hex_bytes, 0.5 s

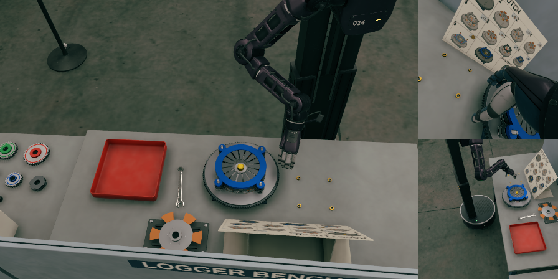R 207 1196 765, 3 100 1, -32 2 -95, 73, tips 13 -3 104, 17 82 105, 3 83 105, -10 84 103, -24 83 88. Base. Camera 2170, -6 81 58, 100 7 0

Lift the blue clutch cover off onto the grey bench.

3F27476148588595B01CA7FF7E17F58008008008007E2800800800800800800800800800800
